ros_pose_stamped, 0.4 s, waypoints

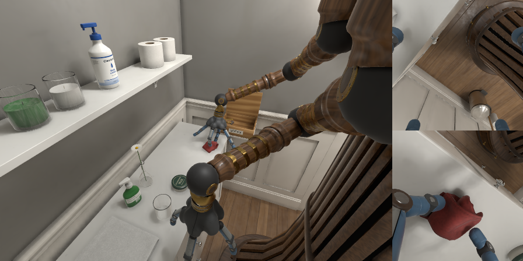R 518 -404 26, 2 32 -95, 7 94 32, 59, tips 0 -38 179, 141 0 162, 0 40 179, -141 0 162. L 329 217 144, 0 0 -100, 0 -100 0, 195, tips 0 110 179, 110 0 179, 0 -110 179, -110 0 179. Base. Camera 212 499 789, 35 -74 -58, -91 -42 -1
right_pose: {position: {x: 0.5176, y: -0.4035, z: 0.0258}, orientation: {x: 0.038, y: 0.986, z: 0.163, w: 0.005}}
right_gripper: {position: 0.0589}
right_thumb: {thumb_x: 0.0000, thumb_y: -0.0384, thumb_z: 0.1791}
right_index: {index_x: 0.1410, index_y: 0.0000, index_z: 0.1618}
right_middle: {middle_x: -0.0002, middle_y: 0.0400, middle_z: 0.1786}
right_ring: {ring_x: -0.1405, ring_y: 0.0000, ring_z: 0.1624}
left_pose: {position: {x: 0.3290, y: 0.2171, z: 0.1436}, orientation: {x: -1.000, y: 0.000, z: 0.001, w: 0.001}}
left_gripper: {position: 0.1954}
left_thumb: {thumb_x: 0.0000, thumb_y: 0.1097, thumb_z: 0.1788}
left_index: {index_x: 0.1098, index_y: 0.0000, index_z: 0.1788}
left_middle: {middle_x: 0.0000, middle_y: -0.1098, middle_z: 0.1788}
left_ring: {ring_x: -0.1098, ring_y: 0.0000, ring_z: 0.1788}
base: {forward: 0.0000, left: 0.0000, turn_left: 0.000}

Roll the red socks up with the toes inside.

right_pose: {position: {x: 0.5172, y: -0.4026, z: 0.0335}, orientation: {x: 0.035, y: 0.994, z: 0.099, w: 0.003}}
right_gripper: {position: 0.0606}
right_thumb: {thumb_x: 0.0000, thumb_y: -0.0407, thumb_z: 0.1788}
right_index: {index_x: 0.1453, index_y: 0.0000, index_z: 0.1581}
right_middle: {middle_x: -0.0002, middle_y: 0.0401, middle_z: 0.1789}
right_ring: {ring_x: -0.1435, ring_y: 0.0000, ring_z: 0.1594}
left_pose: {position: {x: 0.3290, y: 0.2170, z: 0.1436}, orientation: {x: -1.000, y: 0.000, z: 0.001, w: 0.001}}
base: {forward: -0.0001, left: -0.0001, turn_left: 0.000}
